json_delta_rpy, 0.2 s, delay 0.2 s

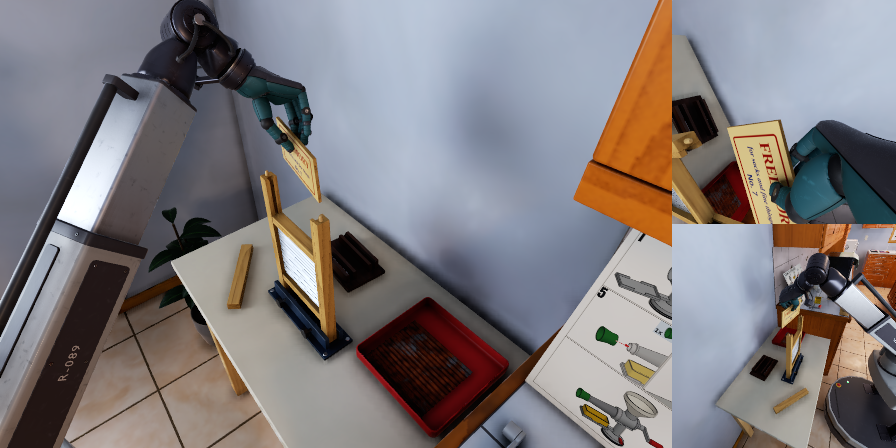R 660 29 453, -12 -48 -87, 99 -10 -7, 1, tips 16 40 121, 20 59 122, 3 53 123, -13 51 119, -27 54 107. Base. Camera 229 -440 798, 57 50 -64, 64 -77 -4

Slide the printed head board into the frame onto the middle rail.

{"arm": {"position": {"x": -1.4, "y": 0.3, "z": -0.1}, "grip": 0.00}}
